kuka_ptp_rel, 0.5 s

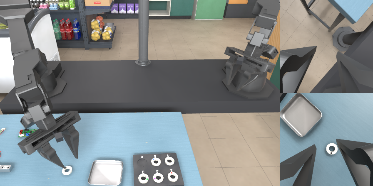R joints 25 23 93 16 44 141, 510 -223 46, 24 32 -92, 81 -59 1, 38. L joints 34 -16 121 8 63 147, 299 278 140, 11 -23 -97, -90 -44 0, 38. Camera 872 -45 488, -84 2 -55, 2 100 0

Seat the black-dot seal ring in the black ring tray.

R: PTP_REL {A1 -1.73, A2 1.16, A3 3.88, A4 2.23, A5 -4.75, A6 -3.34}
L: GRIP(37.6)
